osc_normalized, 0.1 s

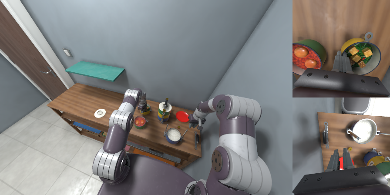R 476 -189 179, 0 0 -100, -24 97 0, 16. L 572 249 50, 0 1 -100, 99 -17 0, 4. Base. Camera 21 26 862, 66 22 -72, 31 -95 0

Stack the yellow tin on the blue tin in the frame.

[0.084, 0.000, 0.000, 0.000, 0.000, 0.000, 0.67, -0.048, -0.022, 0.103, -0.008, 0.000, 0.001, 1.00, 0.000, 0.000, 0.000]
